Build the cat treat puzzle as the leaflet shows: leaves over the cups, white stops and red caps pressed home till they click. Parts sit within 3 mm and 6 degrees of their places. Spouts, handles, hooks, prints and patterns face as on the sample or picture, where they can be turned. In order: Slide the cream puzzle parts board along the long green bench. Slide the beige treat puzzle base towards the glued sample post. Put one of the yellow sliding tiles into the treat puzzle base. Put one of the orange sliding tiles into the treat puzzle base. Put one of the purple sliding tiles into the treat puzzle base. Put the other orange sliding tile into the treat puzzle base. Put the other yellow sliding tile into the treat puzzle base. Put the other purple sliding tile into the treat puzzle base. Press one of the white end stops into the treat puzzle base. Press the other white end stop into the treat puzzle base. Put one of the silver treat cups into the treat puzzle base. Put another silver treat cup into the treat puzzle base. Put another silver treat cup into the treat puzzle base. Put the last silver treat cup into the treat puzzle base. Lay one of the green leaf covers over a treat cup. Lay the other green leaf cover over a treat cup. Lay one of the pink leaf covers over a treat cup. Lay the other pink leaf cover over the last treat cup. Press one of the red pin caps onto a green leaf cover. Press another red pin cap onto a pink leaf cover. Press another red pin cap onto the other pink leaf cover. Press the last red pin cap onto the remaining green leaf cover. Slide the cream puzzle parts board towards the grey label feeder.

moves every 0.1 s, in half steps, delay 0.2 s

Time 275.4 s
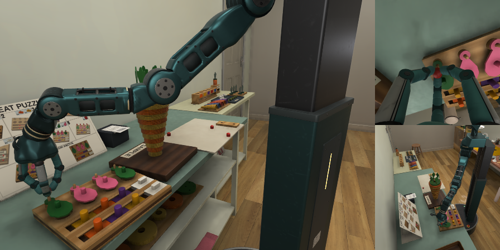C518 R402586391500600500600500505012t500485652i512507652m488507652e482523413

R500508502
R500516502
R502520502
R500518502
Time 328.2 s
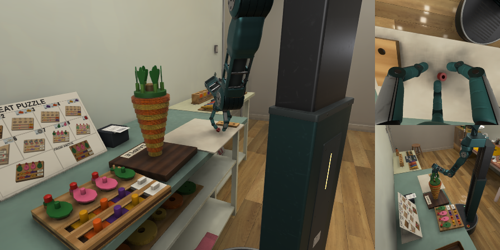C518 R543598547500600500423500436045t500469653i527516652m473515653e539545471

R507494483
R505486488500502500500
R503478492500506500500
R494480496500520500500
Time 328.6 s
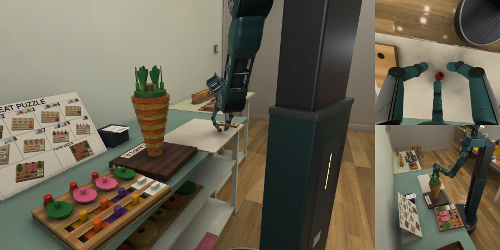C518 R545596544500600500423500436046t500469653i527516652m473515653e540547468

R482490503500538500500
R474496508500550500500
R470498508500554500500
R476500506498544500500
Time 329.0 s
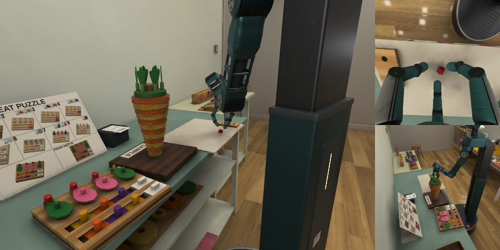C518 R543593544500600500413500451046t500469653i527516652m473515653e538545472

R486500503498528500500
R494498502500514500500
R498498500500504500500
hold
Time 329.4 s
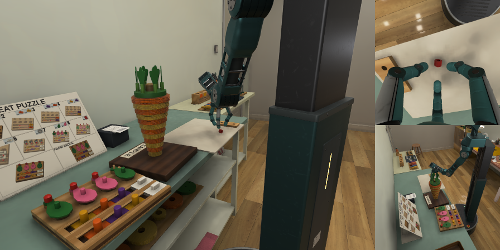C518 R539593545500600500403500477046t500469653i527516652m473515653e535542477

hold
hold
Rt500501500m501500500
R502494500496500496500t500502499i498499499m503499499
R502488498491500491500t500509497i490494496m510494496
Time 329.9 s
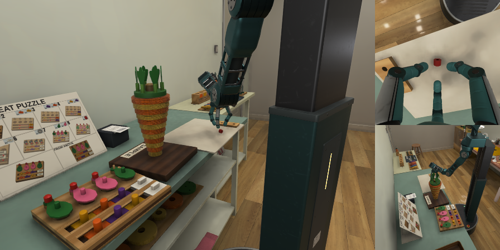C518 R539593545500600500403500477046t500469653i527516652m473515653e535542477

R502484498489500489500t500501500i499499500m502499500
R502486498489500491500t500507498i492495497m508495497
R502492498494500494500t500498501i503502502m497502502
Rt500498501i502501502
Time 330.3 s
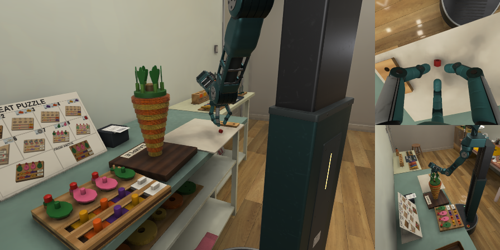C518 R539591544506600494403504477035t500473651i522513651m479512651e533539480

hold
hold
R502520500t500504500i496498500m504498500
R502540498
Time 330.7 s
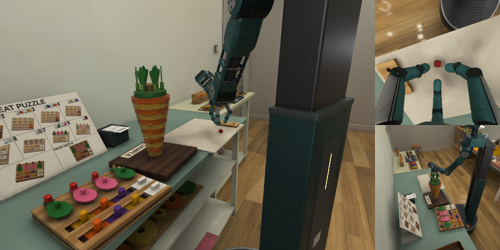C518 R539590544507599492403505477038t500472652i524514653m477513652e533539480

R502546496t500504500i495497500
R502538498t500504500i496497500m504498500
R502526498t500504500i496497500m504498500
R502516498t500504500i495497500m504498500
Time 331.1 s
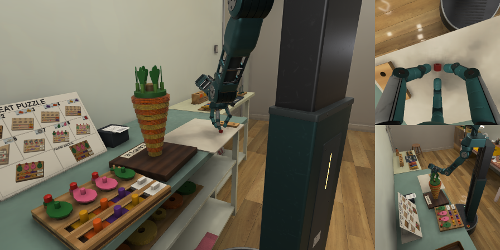C518 R540597544507599492403505477029t500477652i519511653m481511652e533540480

Rt500504500i495497500m504498500
R500502500t500504500i495497500m504498500
Rt500499500i500500499m504498500
Ri500500499m504497500
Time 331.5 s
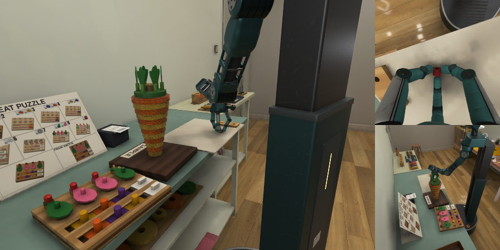C518 R540600544507599492403505477019t500481652i515509653m485509652e534540480

R500496500502496502500t500504498i494496497m504498498
R502488498507492508500t500509497i489494496m507496496
R504488496513484515500t500506498i492496497m504498497
R506492496522474525500t500505498i493496496m505497497
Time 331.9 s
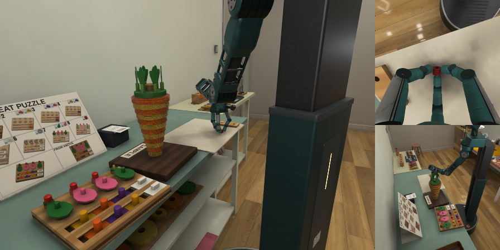C518 R540600544506600494403505475015t500481652i513508652m488507652e534541478

R508494495529464538500t500506498i491495496
R510496495533458548500i491495495m506497496
R510502495536466556500t500507497i490495495m506496496
R508508495534478560500t500508497i490494495
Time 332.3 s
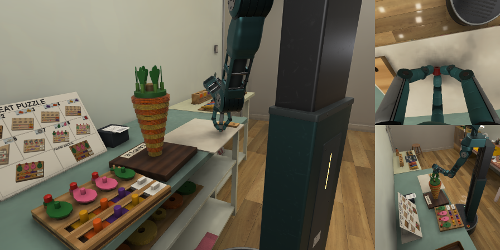C518 R541598543484598509411490456013t500482652i513507652m489506651e542549463

R506510498530490554500t500507497i490495495m505497497
R504510498523496545500t500508496i489494494m507496497
R502508498516498531500t500506497i491495495m505497498
R502504500509498519500
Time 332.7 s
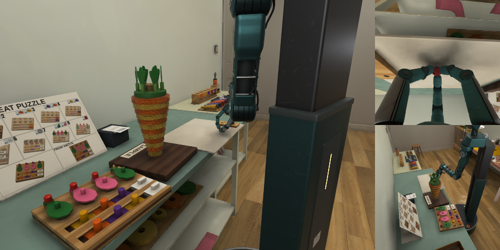C518 R541599543447581525426471439013t500483652i512507652m489506651e548552452

R500502500505500510500
hold
hold
hold
